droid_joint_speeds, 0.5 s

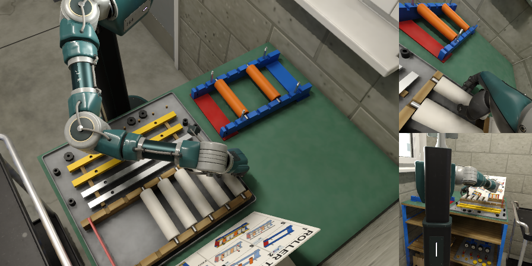R joints 66 47 -61 76 93 -74 -46, 607 -210 47, -4 -10 -99, 37 92 -10, 31, tips 15 24 124, 24 69 125, 7 70 125, -10 40 62, -21 40 56. Torso joints 638. Base. Camera 746 -657 1013, -25 45 -86, 83 55 5

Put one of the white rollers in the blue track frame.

[0.32, -0.03, 0.00, 0.11, 0.07, -0.25, 0.27, 0.83, -0.002, -0.012, 0.007, 0.001, 0.005, 0.000, 0.000, 0.003, 0.001, 0.000, 0.002, -0.008, -0.002, 0.002, -0.008, 0.000, 0.000, 0.000, 0.000]
